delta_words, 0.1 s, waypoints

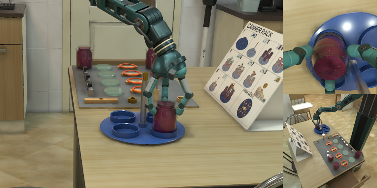R 90 423 1230, 0 100 0, -88 0 47, 65, tips 0 -40 152, 35 20 152, -36 21 152. Base. Camera 509, 2 30 95, 100 -5 0

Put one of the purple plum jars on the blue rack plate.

R right 2 up 30 away 5 tipaway 0 open 35t500477500i518511500m484510500 B500500500
